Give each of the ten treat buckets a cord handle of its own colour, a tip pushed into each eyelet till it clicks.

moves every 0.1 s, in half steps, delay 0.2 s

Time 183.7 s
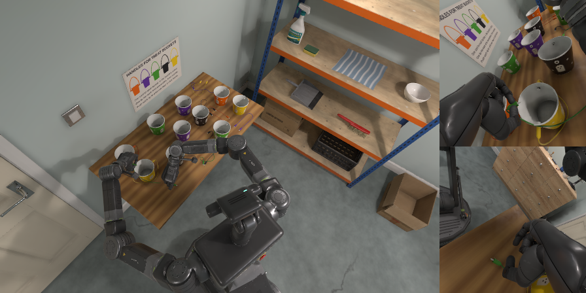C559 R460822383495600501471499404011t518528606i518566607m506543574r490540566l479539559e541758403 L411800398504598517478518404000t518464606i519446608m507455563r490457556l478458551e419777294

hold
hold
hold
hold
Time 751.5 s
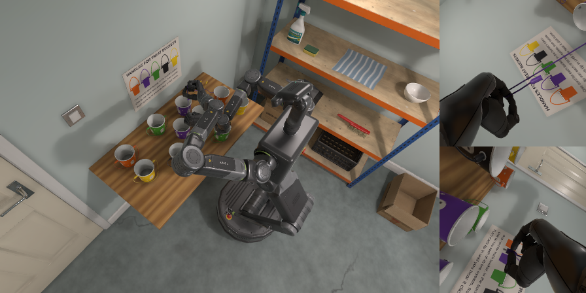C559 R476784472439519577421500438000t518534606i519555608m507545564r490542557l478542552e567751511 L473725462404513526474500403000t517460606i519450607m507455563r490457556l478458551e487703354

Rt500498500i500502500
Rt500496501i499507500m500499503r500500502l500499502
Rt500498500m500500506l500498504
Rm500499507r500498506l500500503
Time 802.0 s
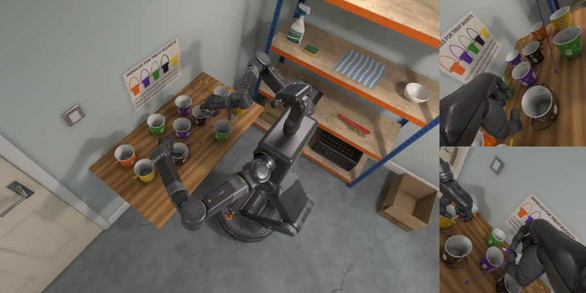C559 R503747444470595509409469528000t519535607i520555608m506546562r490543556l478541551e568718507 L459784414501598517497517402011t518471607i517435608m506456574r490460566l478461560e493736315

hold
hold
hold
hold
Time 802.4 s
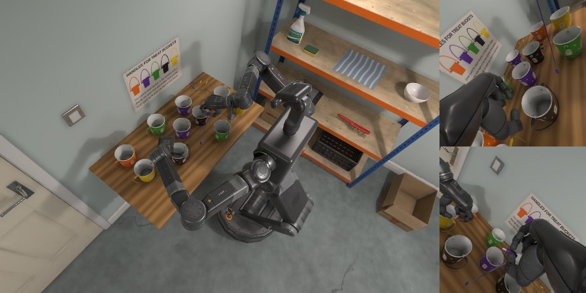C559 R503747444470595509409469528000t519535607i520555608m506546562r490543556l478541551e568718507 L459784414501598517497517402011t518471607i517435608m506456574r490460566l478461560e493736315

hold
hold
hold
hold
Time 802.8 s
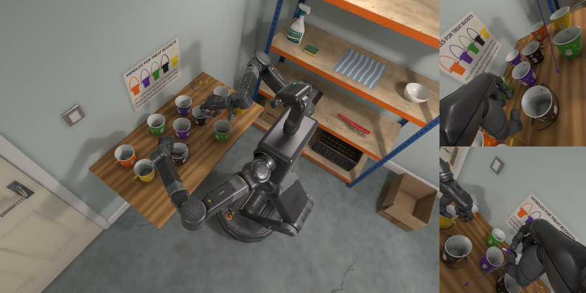C559 R503747444470595509409469528000t519535607i520555608m506546562r490543556l478541551e568718507 L459784414501598517497517402011t518471607i517435608m506456574r490460566l478461560e493736315

hold
hold
hold
hold
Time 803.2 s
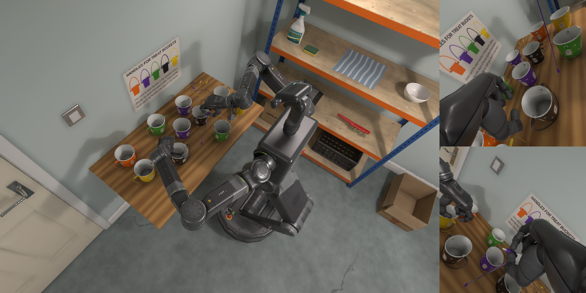C559 R503747444470595509409469528000t519535607i520555608m506546562r490543556l478541551e568718507 L459784414501598517497517402011t518471607i517435608m506456574r490460566l478461560e493736315

hold
hold
hold
hold
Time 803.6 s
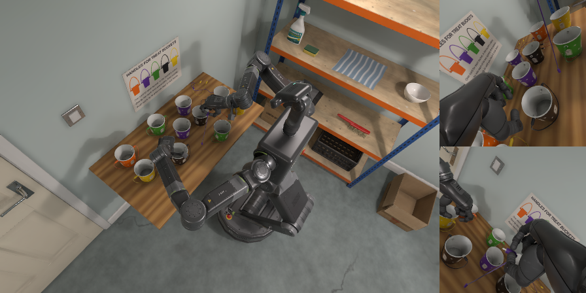C559 R503747444470595509409469528000t519535607i520555608m506546562r490543556l478541551e568718507 L459784414501598517497517402011t518471607i517435608m506456574r490460566l478461560e493736315

hold
hold
hold
hold
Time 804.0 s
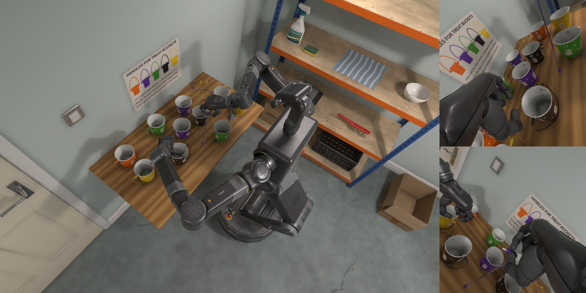C559 R503747444470595509409469528000t519535607i520555608m506546562r490543556l478541551e568718507 L459784414501598517497517402011t518471607i517435608m506456574r490460566l478461560e493736315

hold
hold
hold
hold
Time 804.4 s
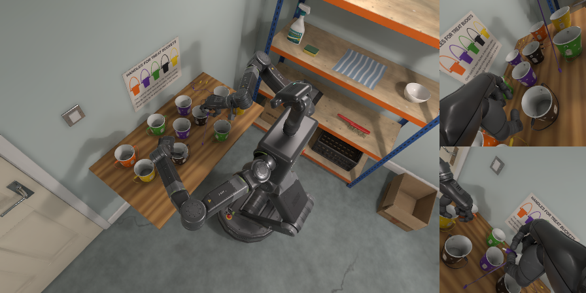C559 R503747444470595509409469528000t519535607i520555608m506546562r490543556l478541551e568718507 L459784414501598517497517402011t518471607i517435608m506456574r490460566l478461560e493736315

R502492502 L502496502500500502500t500495500i501506500
R500484502 L502494504500500506500
R498472504500502500500 L504492506500500512500
R496462506500504500500 L506490506500502516500
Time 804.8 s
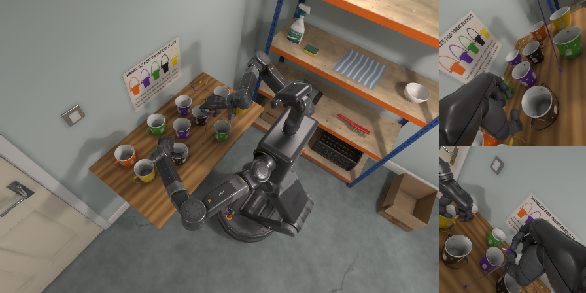C559 R503746444470595509409469528000t519535607i520555608m506546562r490543556l478541551e568717507 L459784414500598517496517402007t518469607i518437608m506456574r490460566l478461560e493736315

R494450506500504500500 L506490508500502520500t500499500
R494442506500504500500 L504488512502502524500t500502499i500502499
R492440506500506502500e506464484 L504488512502500526500t500499498i500504498m500500498r500500498l500500498
R492440506500506502500 L506488512500500526500t500501500i500501500m500500501r499500500l501500500
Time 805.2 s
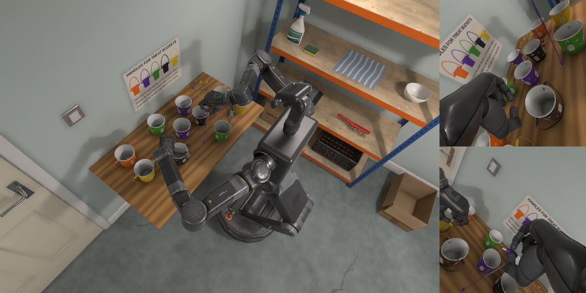C559 R502740445471595509410469530000t519535607i520555608m506546562r490543556l478541551e568715506 L459783415491598518494517402003t518466607i518440608m506456574r490460566l478461560e494736314

R492442506500506500500 L506488512500502524500t500498499i500502499m500500499r500500499l501500499
R492442508500504500500 L506488512500502524500t500499501i500498501m500500502r500500501l500500501
R488446510500504500500 L506490514502502526500m500500501
R482450514500506502500 L510492516500500528500t500500501
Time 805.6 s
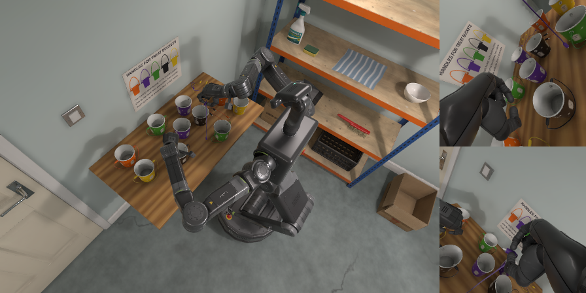C559 R499728446471595511411469533000t519535607i520555608m506546562r490543556l478541551e569708503 L459781417474595519490517402002t518466606i518442608m506456573r490460565l479461559e495736313

R474458516500506502500 L516496522501500530500
R470464521500506502500 L520498526501502530500
R466470525500504500500 L522500528503502532500
R462474527500504500500 L525500530503502532500
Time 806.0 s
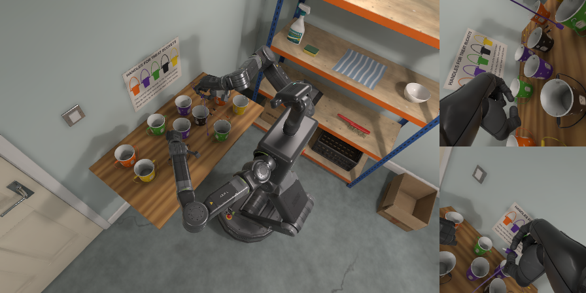C559 R496718449471595512412469536000t519535607i520555608m506546562r490543556l478541551e569704500 L460779420457588519487515402002t518465606i519441608m506456574r490460566l478461560e495736313

R458476527500506500500 L527500532501502534500
R460476525500506502500 L527500532501502534500
R460476525502506502500 L525502530501502534500
R462476525 L527502530503502534500
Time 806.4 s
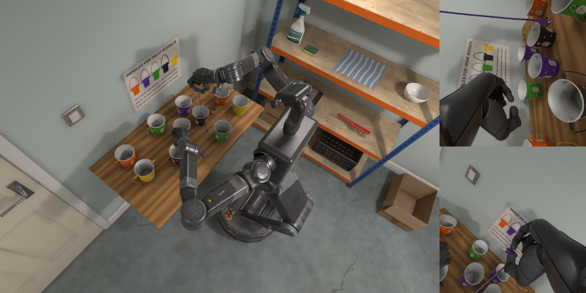C559 R488713453472595512413470539000t519535607i520555608m506546562r490543556l478541551e568703497 L463780426440577521483513402002t518465606i519441608m506456574r490460566l478461560e493735316

R466478523500504502500 L529502534503502534500e475502538
R474482518 L531504537503502536500
R484486512500502502500 L533506541501502538500
R492492508500502500500 L535508543501502540500
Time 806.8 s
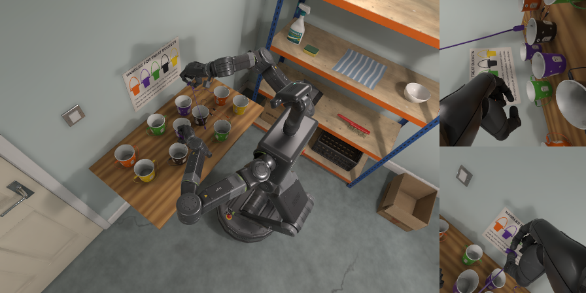C559 R480709458472595514415469542000t519535607i520555608m506546562r490543556l478541551e566702493 L467780432424561522479509403002t518465606i519441608m506456574r490460566l478461560e488736322

L539510545503502540500
L541510545503502540500
L539510545503502534500e474526592
L535508543500502528500e479518586
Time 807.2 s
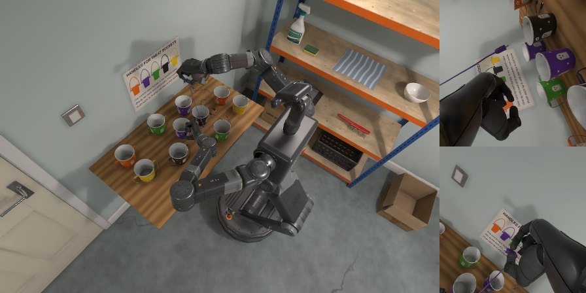C559 R477707460473595514415469543000t519535607i520555608m506546562r490543556l478541551e565702491 L474781442410536524476504403002t518465606i519441608m506456574r490460566l478461560e480741341

L529506542500502520500
L525504540500502512500
L521502538
L521502536500500502500
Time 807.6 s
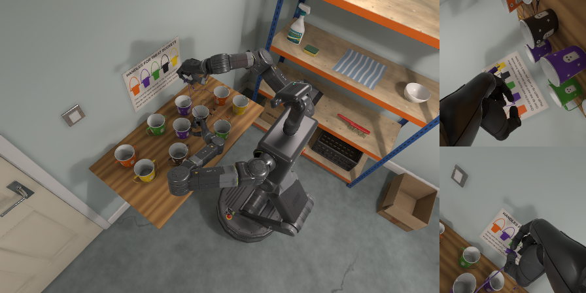C559 R477707460473595514415469543000t519535607i520555608m506546562r490543556l478541551e565702491 L479782449406521525474500403002t518465606i519441608m506456574r490460566l478461560e477744354

L519502536
L519502536e499500548
L517502532
L516500528
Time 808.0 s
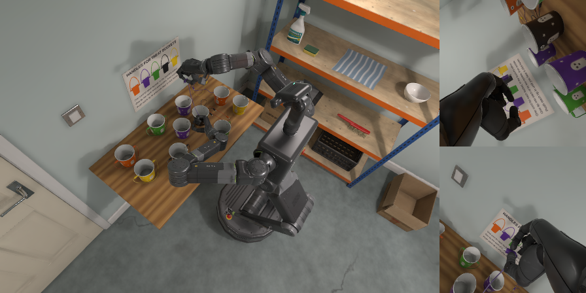C559 R477707460473595514415469543000t519535607i520555608m506546562r490543556l478541551e565702491 L483783456405519525474500403002t518465606i519441608m506456574r490460566l478461560e476746364

L512500520
L508498514
hold
hold
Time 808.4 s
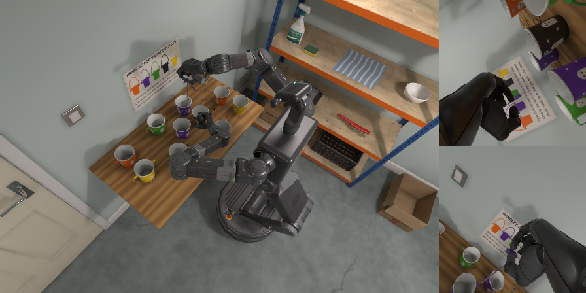C559 R477707460473595514415469543000t519535607i520555608m506546562r490543556l478541551e565702491 L485784462405519525474500403002t518465606i519441608m506456574r490460566l478461560e476747372

hold
hold
hold
hold
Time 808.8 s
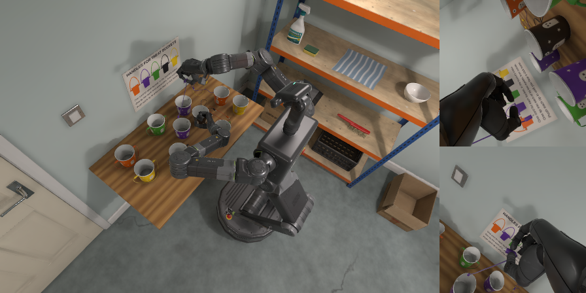C559 R477707460473595514415469543000t519535607i520555608m506546562r490543556l478541551e565702491 L486784463405519525474500403002t518465606i519441608m506456574r490460566l478461560e476747372

hold
hold
hold
hold
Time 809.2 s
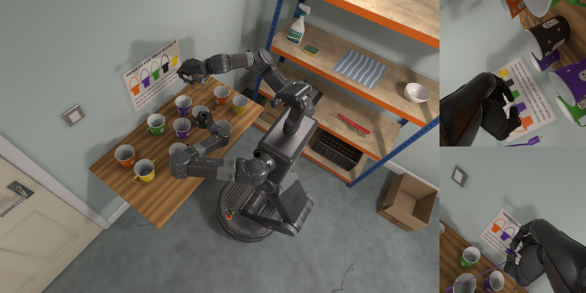C559 R477707460472595514415469543000t519535607i520555608m506546562r490543556l478541551e565702491 L486784463405519525474500403002t518465606i519441608m506456574r490460566l478461560e476747372

hold
hold
hold
hold
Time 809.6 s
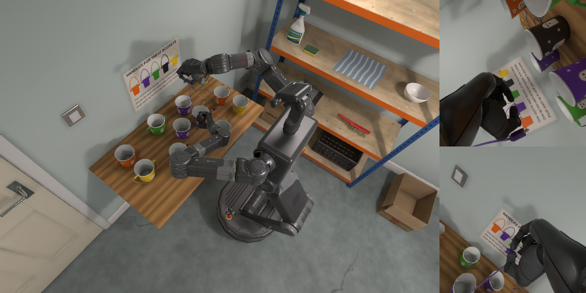C559 R477707460473595514415469543000t519535607i520555608m506546562r490543556l478541551e565702491 L486784463405519525474500403002t518465606i519441608m506456574r490460566l478461560e476747372

hold
hold
hold
hold
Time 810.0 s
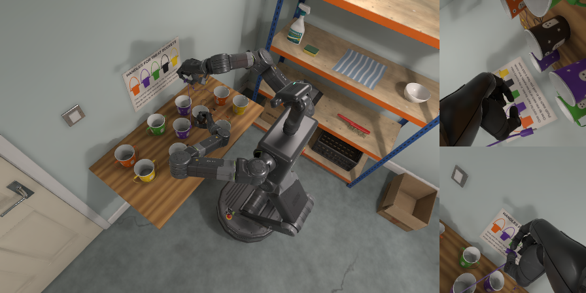C559 R477707460473595514415469543000t519535607i520555608m506546562r490543556l478541551e565702491 L486784463405519525474500403002t518465606i519441608m506456574r490460566l478461560e476747372

hold
hold
hold
hold
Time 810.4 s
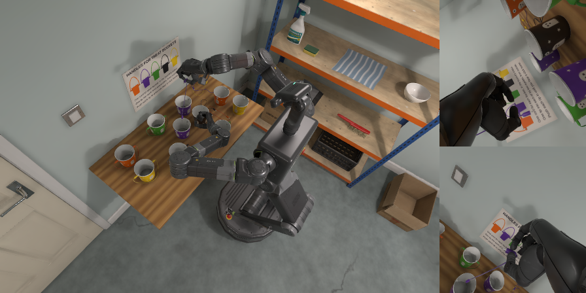C559 R477707460472595514415469543000t519535607i520555608m506546562r490543556l478541551e565702491 L486784463405519525474500403002t518465606i519441608m506456574r490460566l478461560e476747372

hold
hold
hold
hold
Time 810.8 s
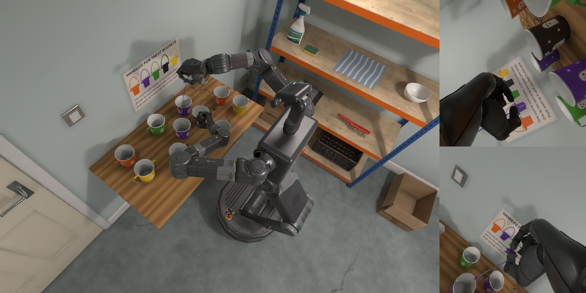C559 R477707460472595514415469543000t519535607i520555608m506546562r490543556l478541551e565702491 L486784463405519525474500403002t518465606i519441608m506456574r490460566l478461560e476747372

hold
hold
hold
hold
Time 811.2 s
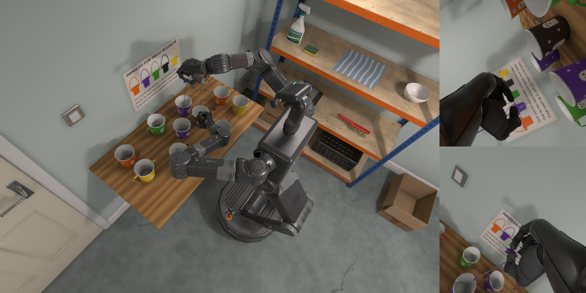C559 R477707460472595514415469543000t519535607i520555608m506546562r490543556l478541551e565702491 L486784463405519525474500403002t518465606i519441608m506456574r490460566l478461560e476747372

hold
hold
hold
hold
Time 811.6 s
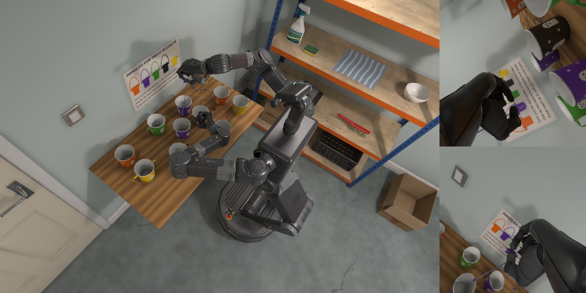C559 R477707460472595514415469543000t519535607i520555608m506546562r490543556l478541551e565702491 L486784463405519525474500403002t518465606i519441608m506456574r490460566l478461560e476747372

hold
hold
hold
hold
